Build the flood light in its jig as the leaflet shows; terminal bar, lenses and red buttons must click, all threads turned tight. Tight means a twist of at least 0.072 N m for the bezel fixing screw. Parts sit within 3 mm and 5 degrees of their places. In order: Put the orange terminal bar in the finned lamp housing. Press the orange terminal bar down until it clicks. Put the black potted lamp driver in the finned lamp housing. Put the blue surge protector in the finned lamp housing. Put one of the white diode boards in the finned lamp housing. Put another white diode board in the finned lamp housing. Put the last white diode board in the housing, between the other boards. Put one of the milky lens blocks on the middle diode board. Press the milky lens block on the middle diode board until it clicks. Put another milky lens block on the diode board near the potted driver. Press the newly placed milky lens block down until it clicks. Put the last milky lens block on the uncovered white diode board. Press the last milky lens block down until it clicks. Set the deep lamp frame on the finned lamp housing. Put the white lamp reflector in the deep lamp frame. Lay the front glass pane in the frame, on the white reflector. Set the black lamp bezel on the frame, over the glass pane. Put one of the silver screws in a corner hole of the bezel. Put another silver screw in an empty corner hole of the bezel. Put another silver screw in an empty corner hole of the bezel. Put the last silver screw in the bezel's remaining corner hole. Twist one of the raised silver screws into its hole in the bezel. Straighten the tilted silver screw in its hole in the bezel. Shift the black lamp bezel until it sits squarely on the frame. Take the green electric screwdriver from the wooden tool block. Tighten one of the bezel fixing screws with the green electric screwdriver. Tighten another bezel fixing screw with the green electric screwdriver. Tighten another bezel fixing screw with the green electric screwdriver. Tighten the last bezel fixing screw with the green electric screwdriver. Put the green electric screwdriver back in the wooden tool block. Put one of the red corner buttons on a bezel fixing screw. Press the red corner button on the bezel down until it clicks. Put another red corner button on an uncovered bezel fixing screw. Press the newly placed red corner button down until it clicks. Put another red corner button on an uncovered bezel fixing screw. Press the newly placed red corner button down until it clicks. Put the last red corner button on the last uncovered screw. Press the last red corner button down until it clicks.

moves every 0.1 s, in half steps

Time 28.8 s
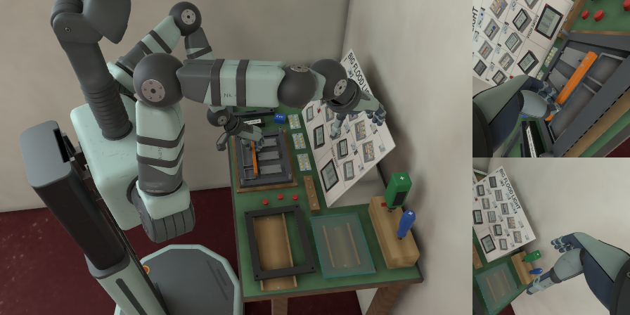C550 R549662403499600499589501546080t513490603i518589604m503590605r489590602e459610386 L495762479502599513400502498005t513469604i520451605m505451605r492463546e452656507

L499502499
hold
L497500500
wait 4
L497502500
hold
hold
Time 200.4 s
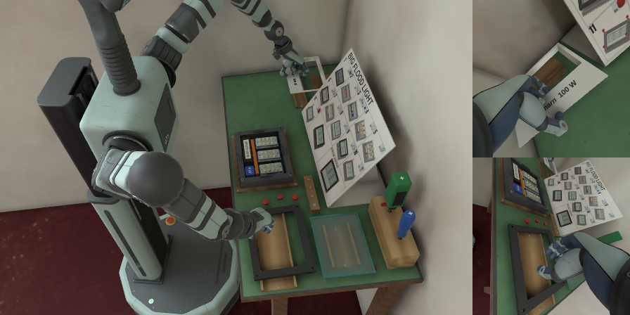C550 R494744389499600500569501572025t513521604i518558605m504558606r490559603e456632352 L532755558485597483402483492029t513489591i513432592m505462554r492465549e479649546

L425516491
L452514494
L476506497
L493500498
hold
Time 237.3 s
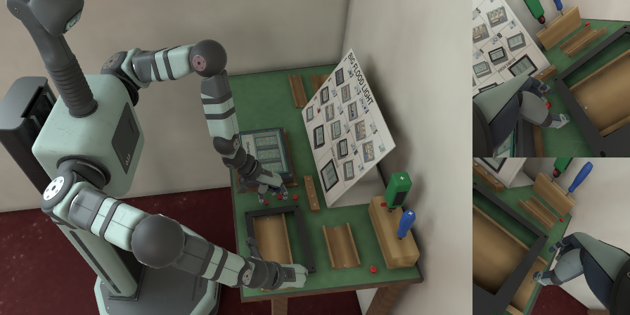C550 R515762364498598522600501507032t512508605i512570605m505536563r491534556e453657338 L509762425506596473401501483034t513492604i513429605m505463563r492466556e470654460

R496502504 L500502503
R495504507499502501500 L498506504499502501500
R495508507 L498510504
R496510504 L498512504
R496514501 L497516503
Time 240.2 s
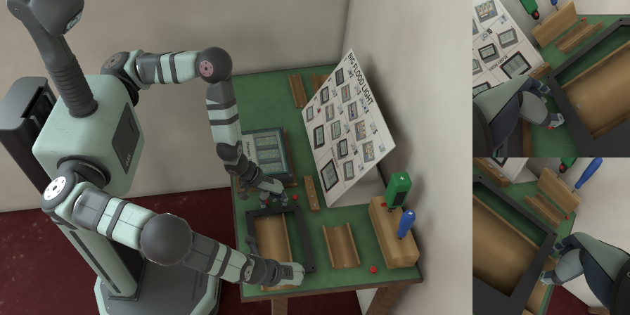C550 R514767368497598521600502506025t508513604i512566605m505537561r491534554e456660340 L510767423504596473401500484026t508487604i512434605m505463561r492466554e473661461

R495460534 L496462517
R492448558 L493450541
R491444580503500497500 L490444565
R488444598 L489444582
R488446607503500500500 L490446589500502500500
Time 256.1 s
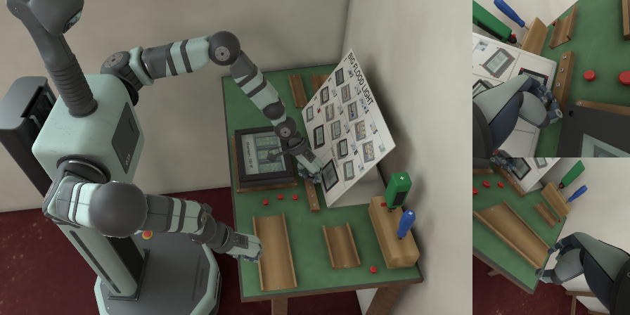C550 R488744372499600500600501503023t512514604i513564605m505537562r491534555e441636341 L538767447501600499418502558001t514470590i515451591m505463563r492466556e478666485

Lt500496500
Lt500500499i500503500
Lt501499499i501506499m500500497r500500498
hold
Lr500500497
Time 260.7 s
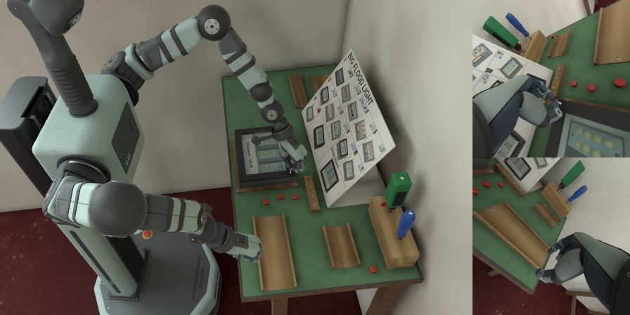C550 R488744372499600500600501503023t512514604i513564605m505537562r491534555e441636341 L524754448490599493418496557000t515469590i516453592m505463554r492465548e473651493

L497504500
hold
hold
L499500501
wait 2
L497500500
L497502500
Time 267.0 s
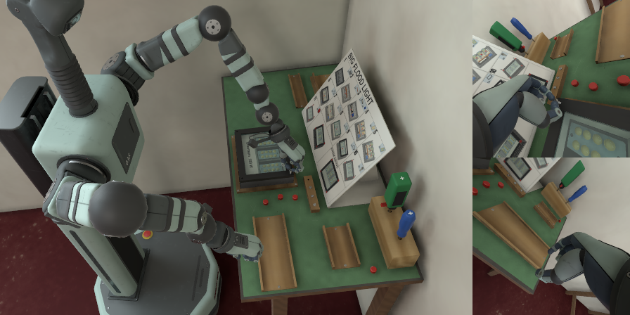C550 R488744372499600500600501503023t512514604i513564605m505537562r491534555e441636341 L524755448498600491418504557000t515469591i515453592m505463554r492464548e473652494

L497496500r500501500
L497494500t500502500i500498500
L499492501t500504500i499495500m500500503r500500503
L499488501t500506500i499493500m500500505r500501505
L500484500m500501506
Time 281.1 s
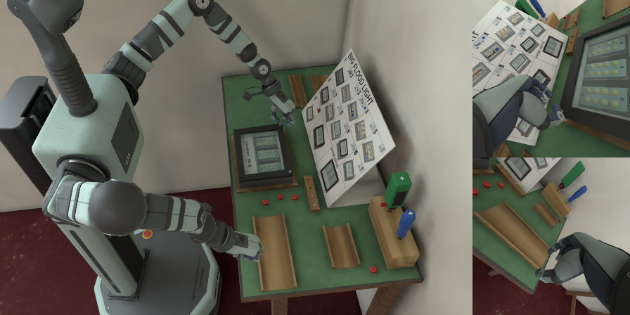C550 R487744373499600500600501503023t512514604i513564605m505537562r491534555e441636341 L521752494497600491418502557009t515476590i515445592m506463561r492467554e461650522

L522502411503500497500
L526504402504500499500r500500501
L524506401504500499500e535510437
L524506401503500497500
L526506402503500497500
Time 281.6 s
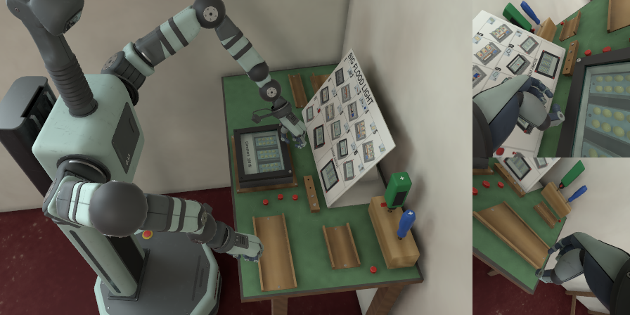C550 R488744372499600500600501503023t512514604i513564605m505537562r491534555e441636341 L528754470498600494418502557009t515476590i515445592m506463562r492466556e470652507

L527504401503500497500
L526506400503500497500
L524506401503500497500
L526506402503502497500
L525510408503502497500
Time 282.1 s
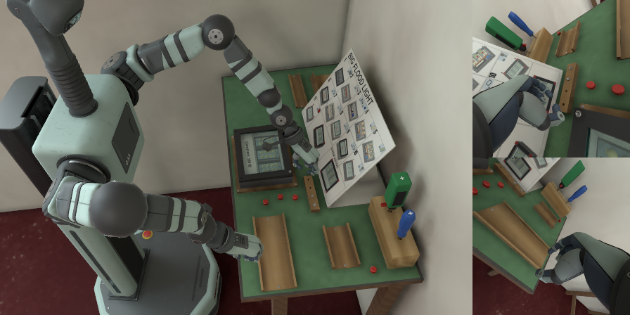C550 R488744372499600500600501503023t512514604i513564605m505537562r491534555e441636341 L535755447500600497418501558009t515476590i515445592m506463562r492466556e475656487

L520516418503500497500
L515522441
L508526466501500499500
L502522487
L499514499
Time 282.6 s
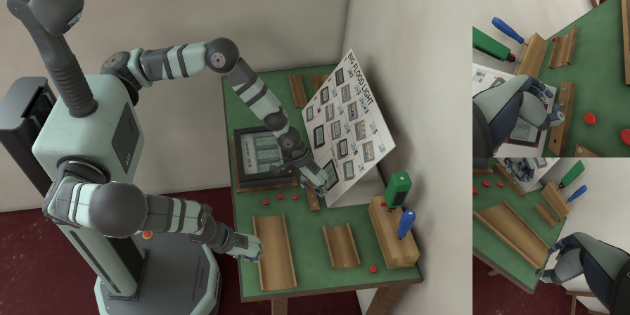C550 R488744372499600500600501503023t512514604i513564605m505537562r491534555e441636341 L539761430500600499419501558009t515476590i515445592m506463562r492466556e477664475

L500508503
hold
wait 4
L497498503
hold
L498498504
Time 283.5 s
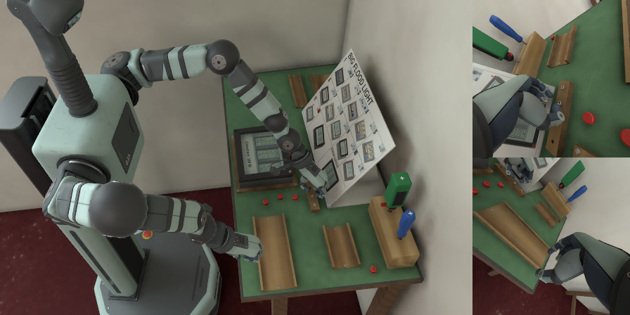C550 R488744372499600500600501503023t512514604i513564605m505537562r491534555e441636341 L539763430501600499419501558009t515476590i515445592m506463562r492466556e478665475

hold
hold
hold
L499504501
L499512501
L497516503
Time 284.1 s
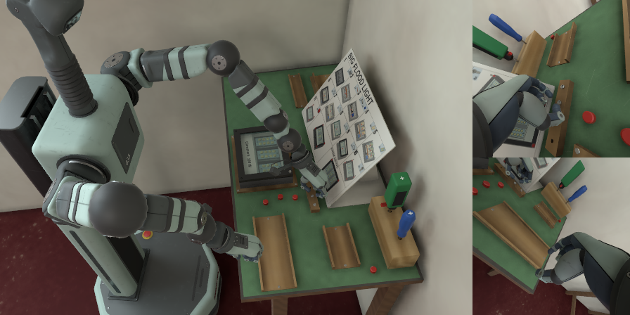C550 R487744372499600500600501503023t512514604i513564605m505537562r491534555e441636341 L539764431501600499419501558009t515476590i515445592m506463562r492466556e478667475

L497514503
L499508501
L497506500
L497504500
L499504501
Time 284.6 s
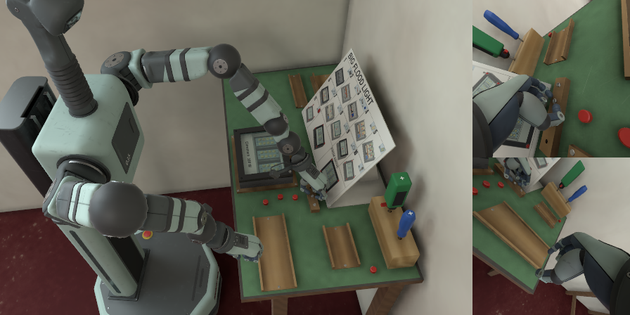C550 R488744372499600500600501503023t512514604i513564605m505537562r491534555e441636341 L539766431501600499419501558009t515476590i515445592m506463562r492466556e478669475

hold
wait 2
Lt500497500i500503500
Lt499495500i500505500
hold
Lt500497500i501504500
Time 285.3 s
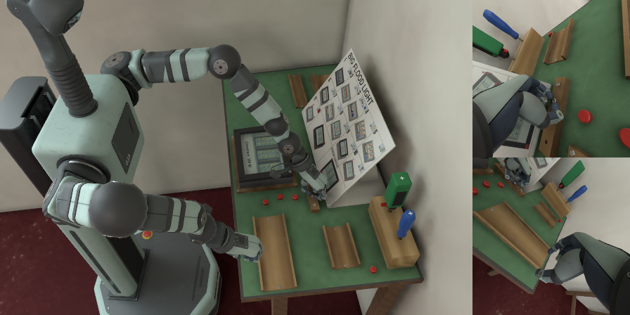C550 R488744372499600500600501503023t512514604i513564605m505537562r491534555e441636341 L540767431501600499419501558003t514472590i515450591m506463562r492466556e478669475

Li500504500
Li500504501
Lt500498500i500499500
Lt500496500
Lt500500499i500502499
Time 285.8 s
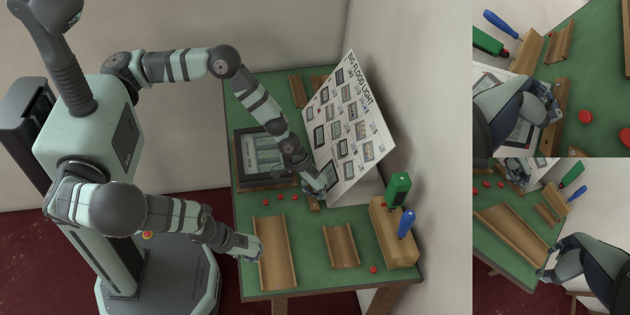C550 R488744372499600500600501503023t512514604i513564605m505537562r491534555e441636341 L540767431501600499419501558000t515469590i515451591m506463562r492466556e478669475

Lt501499498i501505498m500500499r500500498
Li501506498m500500497
Lt500498499r500500497
Li500503499m500500497
Lm500500497r500500498
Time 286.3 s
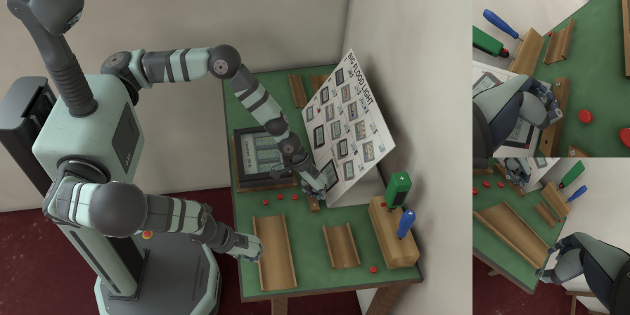C550 R488744372499600500600501503023t512514604i513564605m505537562r491534555e441636341 L540767431501600499419501558000t515470589i516453591m506463559r492466553e478669475

Lr500500498
Lt501497499m500500497r500500498
L496496501
L496492501i501504499m500500498r500499498
L497488500
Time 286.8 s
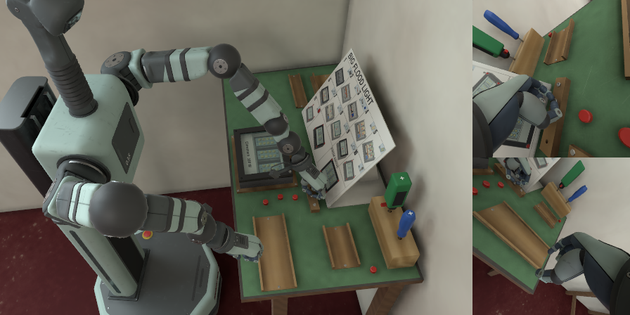C550 R488744372499600500600501503023t512514604i513564605m505537562r491534555e441636341 L539766431501600499419501558000t515469590i515453591m506463555r492466550e478668475

L499484501t500498500
L499480501i500503499r500499499
L499478501t500499500i500502499m500500501r500499500
L499484501t500502501i500499501m500500503r500500502
Lt500498501i500501501m499500508r500502507
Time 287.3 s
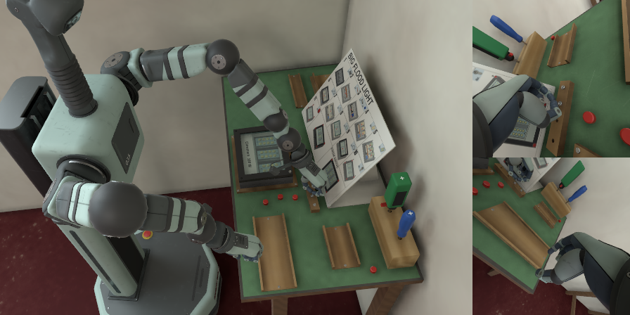C550 R487744372499600500600501503023t512514604i513564605m505537562r491534555e441635341 L539762431501600499419501558000t515468589i516456591m506463555r492465549e477665475

Lt500496501
Lt500500501i500498500
Lt500505500i499493500
Lt500509500i499490500
L497496500t500508500
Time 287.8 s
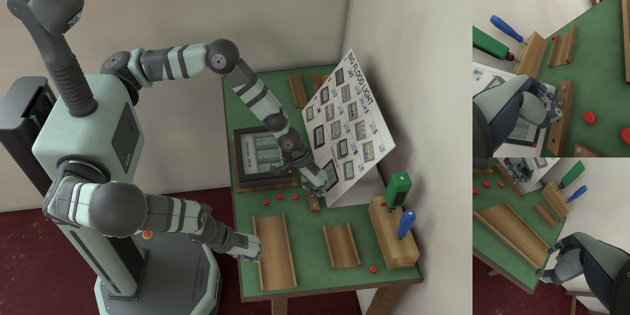C550 R488744372499600500600501503023t512514604i513564605m505537562r491534555e441636341 L539762431501600499419501558000t515469591i516452592m505463562r492467556e477665475

Li499495500
L499496501
hold
L497496503
L497494500
L499496501
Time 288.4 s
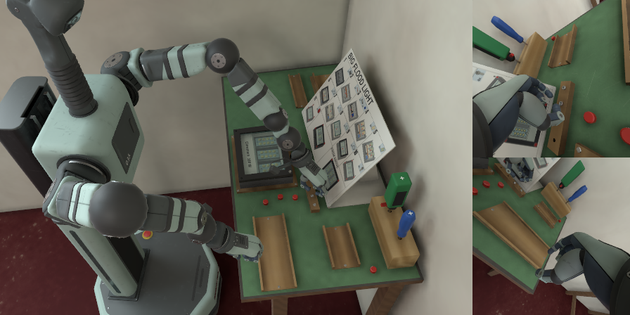C550 R488744372499600500600501503023t512514604i513564605m505537562r491534555e441636341 L539761431501600499419501558009t515476591i515445592m505463562r492467556e477664475

L499504501
L497508503
hold
L499500501
hold
hold
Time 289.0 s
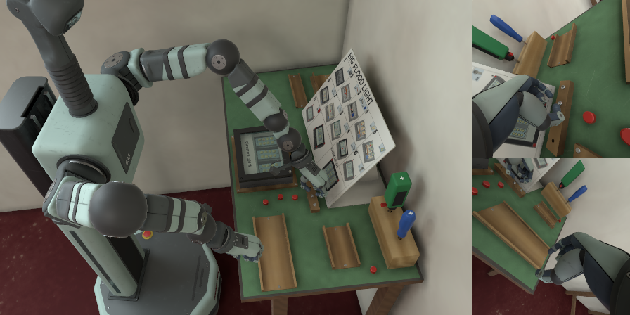C550 R488744372499600500600501503023t512514604i513564605m505537562r491534555e441636341 L539762431501600499419501558009t515476591i515445592m505463562r492467556e477665475

L499506501
L499512501
L499516501
L497514500
L497510500
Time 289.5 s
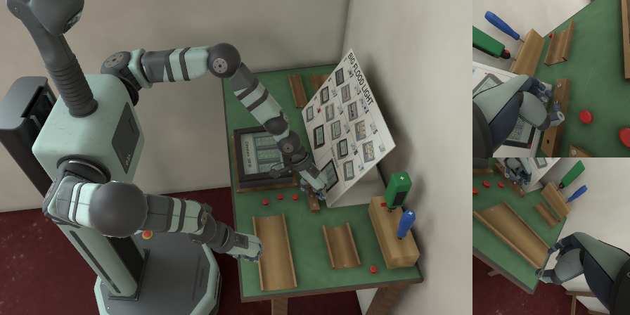C550 R488744372499600500600501503023t512514604i513564605m505537562r491534555e441636341 L539766431501600499419501558009t515476591i515445592m505463562r492467556e478668475

L497508503
hold
L497502503
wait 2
Lt500496500i500503500
Lt500495500i501505500
hold
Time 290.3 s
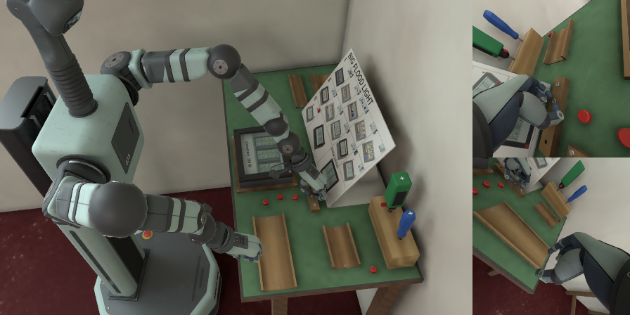C550 R487744372499600500600501503023t512514604i513564605m505537562r491534555e441636341 L539767431501600499419501558005t515473591i515447591m505463562r492467556e478669475

Li501505500
Li500504500
Li499500500
Lt500497500
Lt500496500
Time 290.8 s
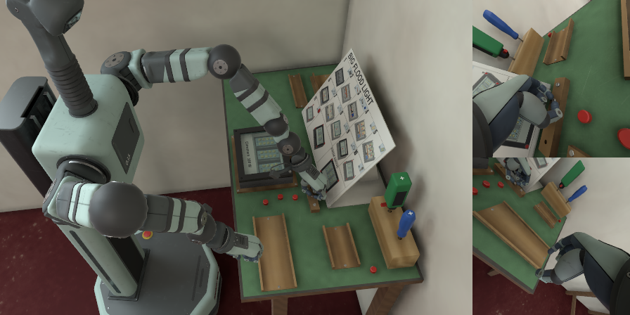C550 R487744372499600500600501503023t512514604i513564605m505537562r491534555e441636341 L539767431501600499419501558000t515469591i515450591m505463562r492467556e478669475

hold
Lt500496500
Lt500500499i500502499
Lt500498498i501504498m500500497r500500498
hold
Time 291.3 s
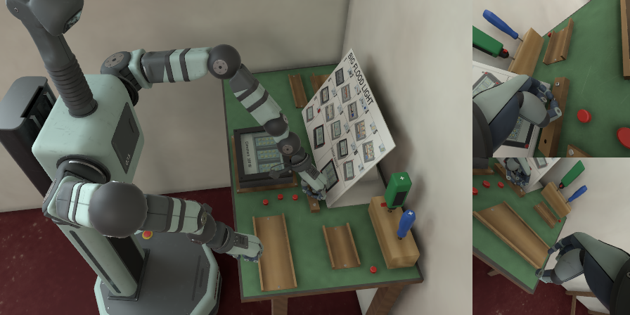C550 R488744372499600500600501503023t512514604i513564605m505537562r491534555e441636341 L539767431501600499419501558000t515468590i515450591m505463561r492467555e478669475

L499500501t500499499i500503500r500500497
Li500502500m500500497
Lr500500498
Lr500499498
hold
Lt500497499i500502499m500500499
Lt501497499i501503499m500500498r500499498
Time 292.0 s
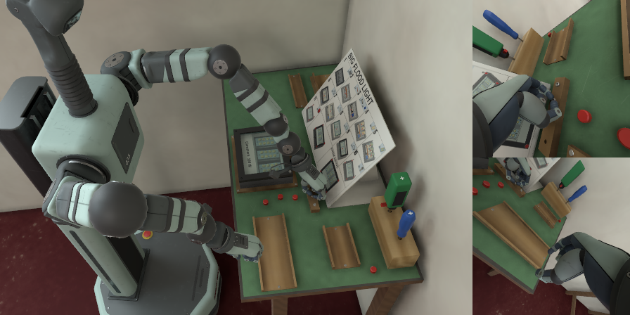C550 R487744372499600500600501503023t512514604i513564605m505537562r491534555e441636341 L539767431501600499419501558000t514468590i515451591m505463557r492465550e478669475

hold
Lm500500498
Li500503499r500499499
hold
L499498501
L499496501
L499492501i500502499
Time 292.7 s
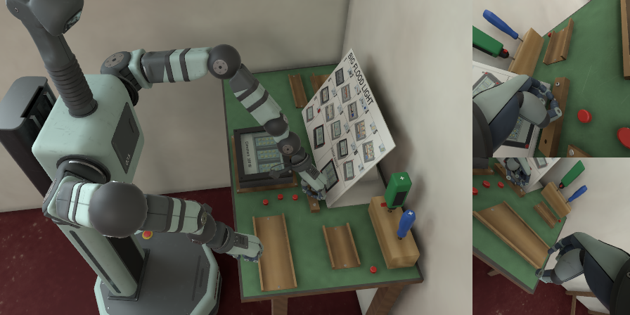C550 R488744372499600500600501503023t512514604i513564605m505537562r491534555e441636341 L539767431501600499419501558000t515468590i515451591m505463555r492464549e478669475

L497486503t500499499i500501499m500500501r500501500
L499482501r500501501
L499480501m500500502
L499480501r500500502
L499480501
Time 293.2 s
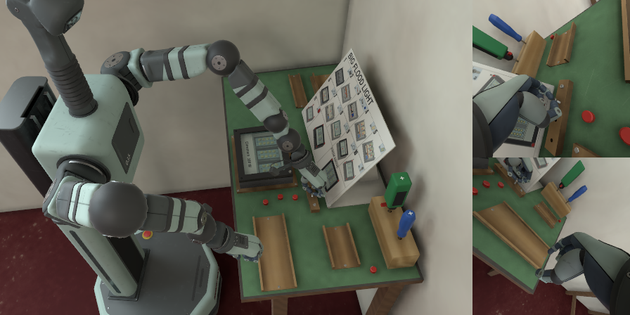C550 R488744372499600500600501503023t512514604i513564605m505537562r491534555e441636341 L539763431501600499419501558000t515468590i515451591m505463556r492465550e478665475

L494476505t500499500r500500501
L488466513500502500500
L474458528500506500500
L459452547499508501500
L445450562499510501500
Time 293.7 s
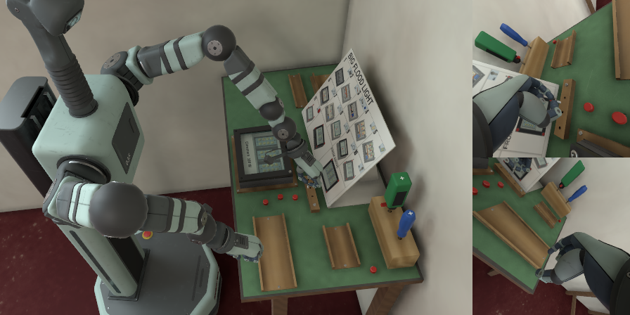C550 R488744372499600500600501503023t512514604i513564605m505537562r491534555e441636341 L536755434501600499420501560000t515468590i515451591m505463556r492465551e475655481

L439450570499510501500
L436452573499512501500
L435454574499512501500t500498500i500502500
L433460575499512501500t500498499
L432466577499512501500t500497499i500503499m500500499r500500499
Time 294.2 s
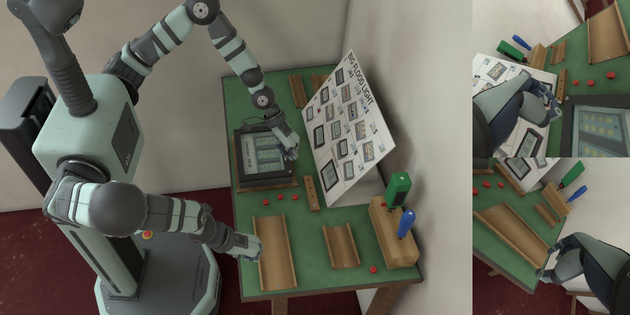C550 R487744372499600500600501503023t512514604i513564605m505537562r491534555e441636341 L518743455500600498427502568000t515468590i515451591m505463556r492465551e466640498

L430476578499512501500i501504498
L429486579499512501500m500500498r500500498e453482577
L429500579500512503500
L429510579500512503500t501496498
L429516579499512501500r500499499
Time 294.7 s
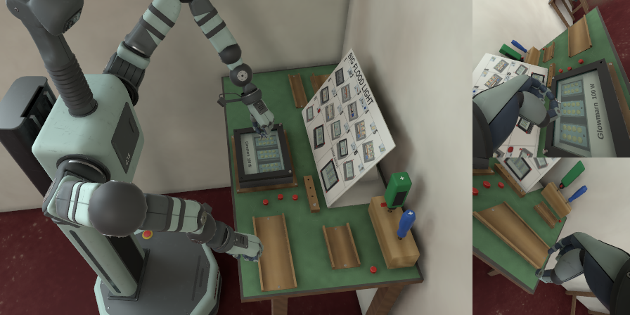C550 R487744372499600500600501503023t512514604i513564605m505537562r491534555e441636341 L500741475499600497435501576000t515468591i516451591m505463554r492465549e453635517

L430520578499512501500
L433526575499510501500
L436530570501510501500t501497498i500502499
L448532556501508501500t501498499m500500501r500501501
L465532536500506500500m500500502r500501502
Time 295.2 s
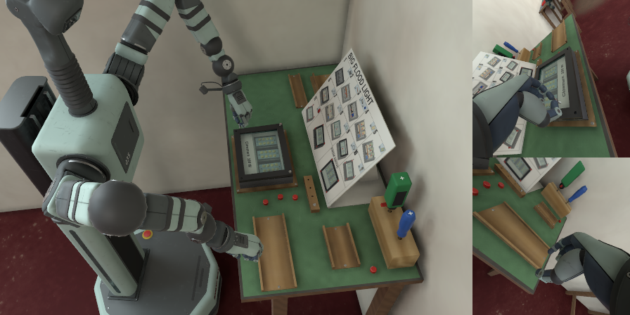C550 R487744373499600500600501503023t512514604i513564605m505537562r491534555e441636341 L484748493498600496442502582000t515468590i515451591m505463554r492464548e444639531

L482530519500504500500t500498499
L493520507
L497510500
L499504499
hold
